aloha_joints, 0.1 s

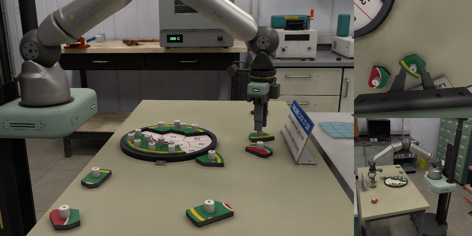R joints 4 53 -3 71 2 55 13, 684 -62 44, 1 0 -100, 34 94 0, 32. Torso joints 513. Base. Camera 599 -1070 354, -14 95 -28, 99 14 -2
[0.071, 0.933, -0.044, 1.240, 0.043, 0.964, 0.227, 0.29, 0.513, 0.000, 0.000, 0.000]

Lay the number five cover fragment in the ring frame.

[0.071, 0.950, -0.044, 1.242, 0.044, 0.945, 0.226, 0.23, 0.513, 0.000, 0.000, 0.000]
